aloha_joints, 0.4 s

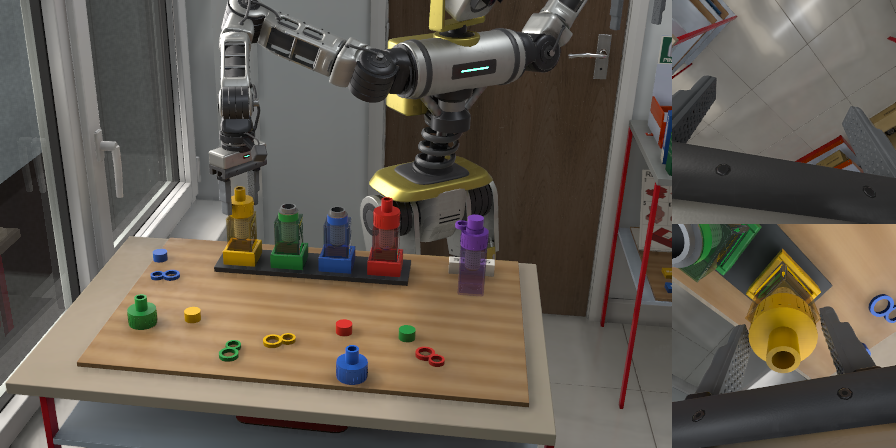R joints 59 138 -83 116 -75 68 -43, 112 -562 146, 0 0 -100, 33 -94 0, 60. L joints 9 138 25 104 -33 104 -151, 277 294 455, 0 0 -100, 0 100 0, 110. Torso joints 476. Base. Camera 1627 -1169 847, -80 43 -42, 48 88 0
[0.164, 2.403, 0.444, 1.807, -0.579, 1.823, -2.639, 1.00, 1.038, 2.404, -1.445, 2.021, -1.316, 1.190, -0.746, 0.55, 0.476, 0.000, 0.000, 0.000]

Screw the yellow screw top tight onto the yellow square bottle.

[0.165, 2.402, 0.443, 1.810, -0.579, 1.822, -2.639, 1.00, 1.129, 2.394, -1.464, 2.021, -1.366, 1.257, -1.642, 0.55, 0.476, 0.000, 0.000, 0.000]
